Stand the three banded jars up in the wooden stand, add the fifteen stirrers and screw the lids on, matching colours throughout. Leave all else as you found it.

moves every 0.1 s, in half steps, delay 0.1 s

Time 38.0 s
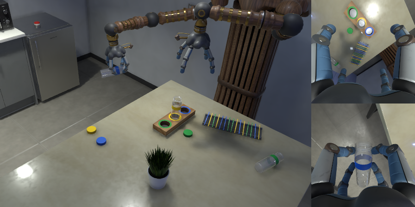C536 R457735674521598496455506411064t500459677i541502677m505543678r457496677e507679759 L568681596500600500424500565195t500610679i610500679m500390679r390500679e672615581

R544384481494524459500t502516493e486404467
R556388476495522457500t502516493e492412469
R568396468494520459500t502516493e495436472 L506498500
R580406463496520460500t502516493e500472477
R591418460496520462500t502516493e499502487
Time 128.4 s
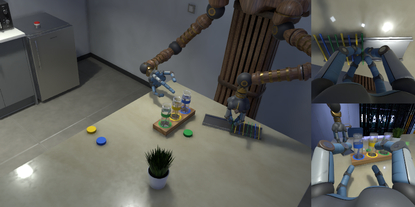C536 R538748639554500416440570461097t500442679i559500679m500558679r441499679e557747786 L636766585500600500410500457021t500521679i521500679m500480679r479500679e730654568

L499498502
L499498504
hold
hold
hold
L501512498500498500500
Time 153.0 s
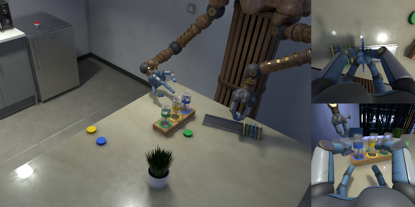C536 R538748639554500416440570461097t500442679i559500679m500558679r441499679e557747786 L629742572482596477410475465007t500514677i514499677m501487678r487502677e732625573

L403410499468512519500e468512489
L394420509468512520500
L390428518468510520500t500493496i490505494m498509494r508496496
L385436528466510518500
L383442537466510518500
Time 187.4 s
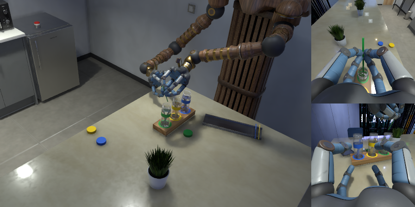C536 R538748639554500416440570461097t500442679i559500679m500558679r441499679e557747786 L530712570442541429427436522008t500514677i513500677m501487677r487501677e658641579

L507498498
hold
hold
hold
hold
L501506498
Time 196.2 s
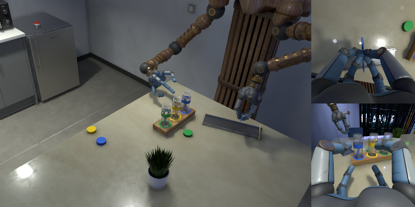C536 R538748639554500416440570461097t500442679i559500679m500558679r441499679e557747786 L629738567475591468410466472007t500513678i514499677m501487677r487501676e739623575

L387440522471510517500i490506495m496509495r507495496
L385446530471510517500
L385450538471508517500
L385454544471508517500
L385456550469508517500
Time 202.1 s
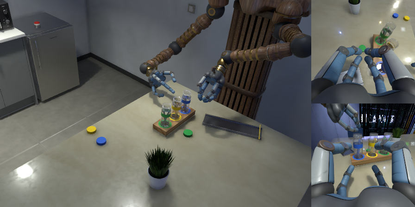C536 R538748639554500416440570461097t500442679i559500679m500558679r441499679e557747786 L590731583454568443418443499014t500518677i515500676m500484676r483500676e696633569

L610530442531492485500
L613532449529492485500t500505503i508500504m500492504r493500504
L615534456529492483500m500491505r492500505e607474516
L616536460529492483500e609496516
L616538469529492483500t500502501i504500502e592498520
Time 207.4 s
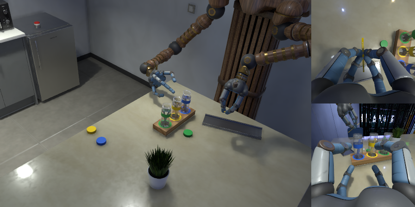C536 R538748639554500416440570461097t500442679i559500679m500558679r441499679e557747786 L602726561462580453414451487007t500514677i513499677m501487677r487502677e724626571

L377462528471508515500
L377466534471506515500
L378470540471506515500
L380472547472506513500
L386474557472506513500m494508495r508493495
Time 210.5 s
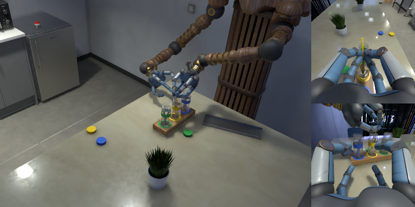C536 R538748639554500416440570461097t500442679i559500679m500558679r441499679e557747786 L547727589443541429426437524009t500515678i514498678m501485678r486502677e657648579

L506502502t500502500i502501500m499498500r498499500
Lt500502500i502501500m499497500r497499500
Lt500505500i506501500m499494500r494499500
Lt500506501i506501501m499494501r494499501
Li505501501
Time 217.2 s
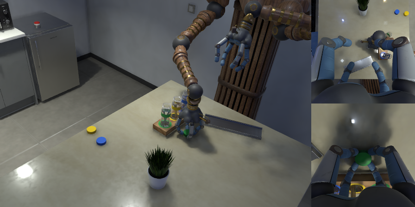C536 R568776565500600500400500495047t500467678i533501678m500534678r467500678e555684668 L604665570466584458407462501098t500559679i559500679m500442679r441500679e729617575

Rt500521489m499469483
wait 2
R499488504
R501472502
R504446501i470499484m500469483e500474492
R506424502e496460491
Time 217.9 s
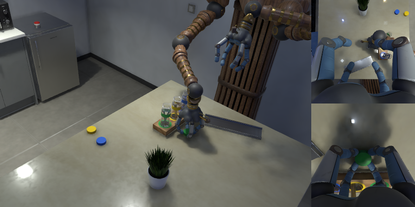C536 R568770565500600500400500495047t500467678i533501678m500534677r467500678e553681668 L604665570466584458407462501098t500559679i559500679m500442679r441500679e729617575

R504402501500498500500e494450492
R504390501501494498500e496446493
R499392504501484498500e495448495
R492404508502474501500e496452499
R482420514502464501500
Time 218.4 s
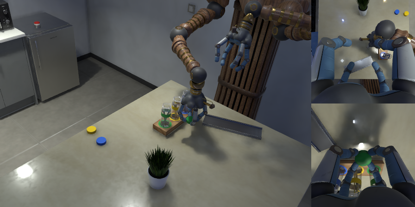C536 R569746565500600499401500486047t500467678i533501678m500534677r467500678e548666669 L604665570466584458407462501098t500559679i559500679m500442679r441500679e729617575

R473432518500458500500i470498484r531502483
R465440524501454498500
R460444527502450499500
R454450527502450501500e481470516
R453456529500452500500
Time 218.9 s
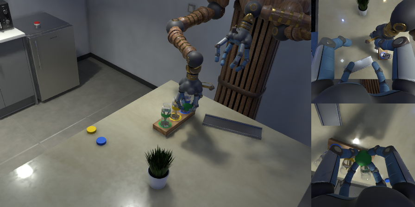C536 R560728570500600500416500446047t500467678i533500678m501534677r467500678e541658674 L604665571465584458407462501098t500559679i559500679m500442679r441500679e729617575

R448458532500452500500
R446462533502452501500
R446464531502452501500
R444466533500450500500e480482520
R443472535500450500500
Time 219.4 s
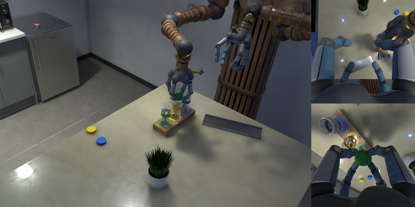C536 R545718577500600500449500414047t500467678i533500678m501534677r467500678e533653683 L604665570465584458407462501098t500559679i559500679m500442679r441500679e729617575

R443474537500452500500
R441478536502452501500
R439478536502452501500
R441482536501452498500e484492523
R439486536500450500500m498469483e484494523
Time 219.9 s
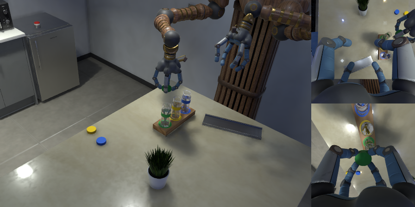C536 R529712586500600500493500400047t500467678i533500678m501534677r467500678e526650692 L604665570465584458407462501098t500559679i559500679m500442679r441500679e729617575

R438492538500450500500e485494525
R441498536500452500500
R446500533500458500500
R455502528500464500500
R468506520499474502500
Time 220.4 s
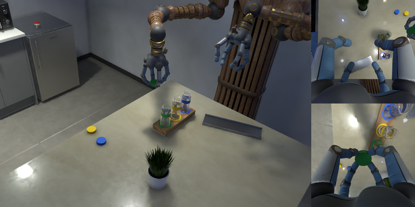C536 R513711595500600500537500407047t500467678i533500678m501534677r467500678e521650700 L604665571466584458407462501098t500559679i559500679m500442679r441500679e729617575

R482506514499484502500
hold
R499500504
hold
hold
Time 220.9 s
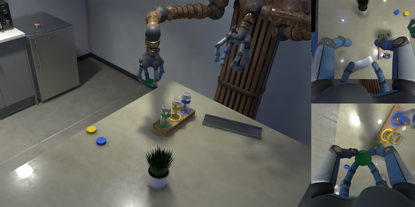C536 R509712597500600500546500411047t500467678i533500678m501534677r467500678e520651701 L604665571466584458407462501098t500559679i559500679m500442679r441500679e729617575

B500499501
B499493505
B498482512
R498498508500498500500 B497469521
R495498511 B497457528
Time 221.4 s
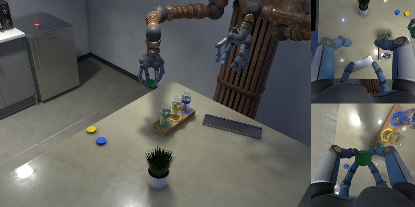C536 R510712595499600500550501413047t500467678i533500678m501534677r467500678e516651701 L606665572467584457407462497098t500559679i559500679m500442679r441500679e729617582

B496448533
B496443537
B496441539
B497442539
B497446536
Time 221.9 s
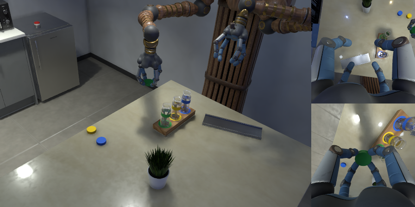C536 R507712596500600500560500420047t500467678i533500678m501534677r467500678e500651699 L604665585473584453408463486098t500559679i559500679m500442679r441500679e727617612

B497454531
B497463525
B498474518
R506496502 B499486509
B498493505
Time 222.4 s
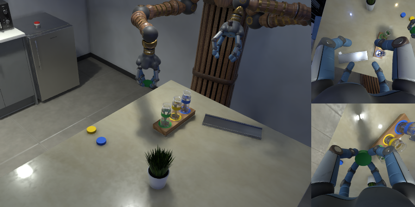C536 R505712594500600500568500426047t500467678i533500678m501534677r467500678e490651697 L603665593478584451410463477098t500559679i559500679m500442679r441500679e724617629

B495488509
B491475517
B488462525
B485452531
B483445536
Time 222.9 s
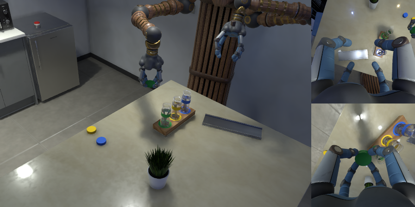C536 R509712594499600500572501431047t500467678i533500678m501534677r467500678e483651699 L607665599480584450412462472098t500559679i559500679m500442679r441500679e722617647

B482441538
B482441539
B483445538
B485451534
Rm497469483r531501482 B487459528
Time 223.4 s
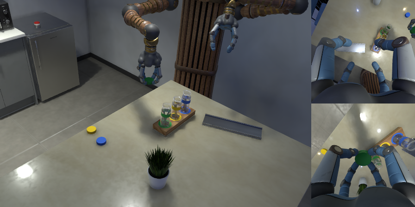C536 R508712601500600500581500442047t500467678i533500678m501534677r467500678e471651699 L604665620488584447417463460098t500559679i559500679m500442679r441500679e714617682

B490470521
B494482512
B497492505
B495492506
B488483514
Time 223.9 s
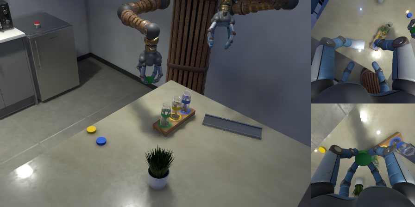C536 R508712603500600500584500446047t500467678i533500678m500534677r467500678e467651699 L603665627491584447419463455098t500559679i559500679m500442679r441500679e710617694

B480471524
B474461531
B470453535
B467448538
B467447539
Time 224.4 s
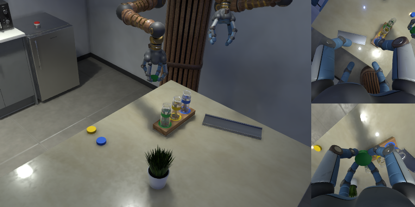C536 R514711612499600500590500456047t500467678i533500678m500534677r467500678e460651703 L606664646496584446424462447098t500559679i559500679m500442679r441500679e703616726

B469450539
B472456536
B476463531
B481471523
B488481515
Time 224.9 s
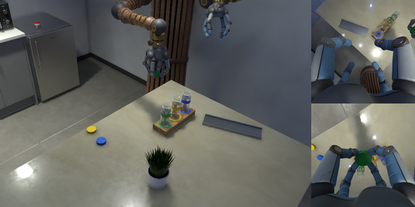C536 R518712622500600500595500468047t500467678i533500678m500534677r467500678e455651706 L605665668504584446432463437098t500559679i559500679m500442679r441500679e692617759

B495492507
B503492506
B511481514
B519467525
Rr531503483 B524457532
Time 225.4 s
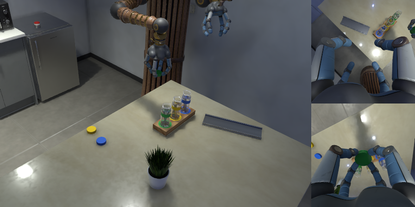C536 R523712619499600500596501474047t500467678i533500678m500534677r467500678e453651698 L607665670506584446436462433098t500559679i559500679m500442679r441500679e686617763

B527452535
B527451535
B524456532
R511496507500500500500 B518466526
R512494509 B512480518
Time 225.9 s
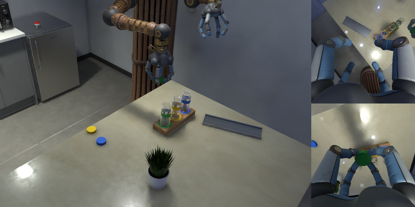C536 R523713601500600500599500485047t500467678i533500678m500534677r467500678e447651672 L600665661514584448444463426098t500559679i559500679m500442679r441500679e672617766

B505492508
B503491507
B507479515
B513463525
B516452531
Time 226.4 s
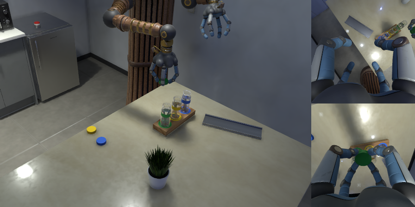C536 R530711598499600499600501491047t500467678i533500678m500534678r467500678e446651662 L604665664516584448449462423098t500559679i559500679m500442679r441500679e665617769

B518447533
B519448532
B516455529
B512467524
B506483514
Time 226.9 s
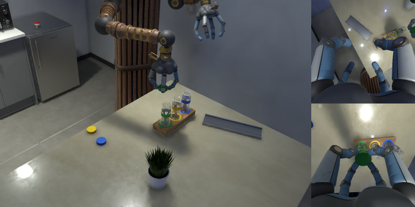C536 R528713583501600501600499502047t500467678i533500678m500534678r467500678e442651640 L594665655522584451457463418098t500559679i559500679m500442679r441500679e647617771

B502493506
B501489508
B504475517
B507460526
B509450531
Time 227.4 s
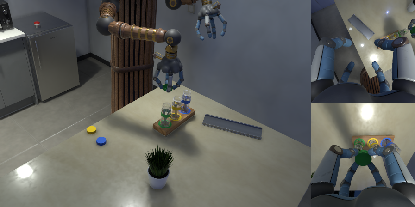C536 R535711582499600499600501508047t500467678i533500678m500534678r467500678e441651632 L596665659524584451463462415098t500559679i559500679m500442679r441500679e639617773

B509446533
Ri471497485 B509448532
B508455529
B506467523
B503481514
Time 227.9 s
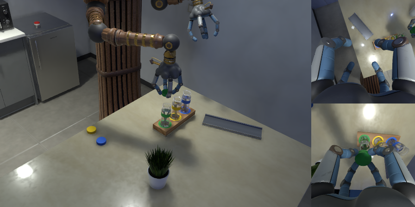C536 R533713572500600500598499518047t500467678i533500678m500534677r467500678e438651613 L586665654530584455471463412098t500559679i559500679m500442679r441500679e619617777

hold
hold
hold
hold
hold
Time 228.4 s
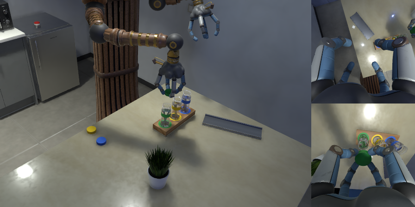C536 R536712573500600500598500520047t500467678i533500678m500534677r467500678e438651612 L588665656530584455473462411098t500559679i559500679m500442679r441500679e618617777

hold
hold
hold
hold
R498510506 L487506503499500498500
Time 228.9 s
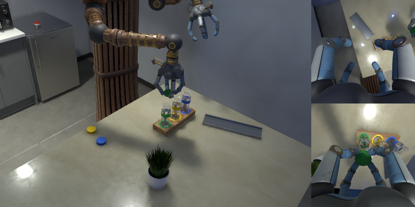C536 R535712572500600500598500520047t500467678i533500678m500534677r467500678e438651612 L587665655530584455473463411098t500559679i559500679m500442679r441500679e618617777

R496526507 L471518499495498497500
R494544509 L451534491492496492500
R494554509 L431550486490494489500
R494556507 L412564479487494486500e495538401
R495548505 L403574474485492486500e488550375
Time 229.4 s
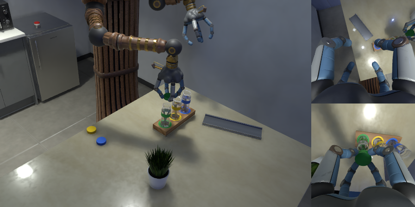C536 R535723574500600500598500520047t500467678i533500678m500534677r467500678e437658612 L576674653538579451474458413098t500559679i559500679m500442679r441500679e617620764

R497534503 L402580470483492485500
R498516501 L406580465484492483500
R497504503 L411580462484494483500e437522355
L418578460485494486500e427524363
L425578453485492486500
